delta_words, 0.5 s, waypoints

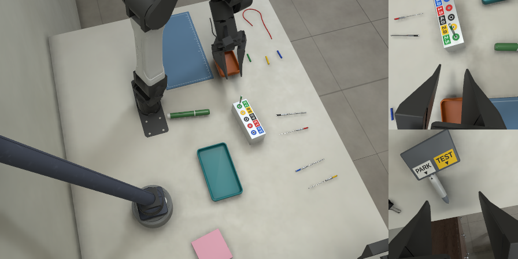R 359 791 41, 0 100 5, -28 -5 96, 75. L 106 821 562, 26 79 -55, -95 31 -1, 37. Camera 918, 0 90 43, 100 0 0

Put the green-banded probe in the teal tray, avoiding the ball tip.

L left 18 down 6 near 17 tipnear 20 ccw 24 tipleft 5 close 7
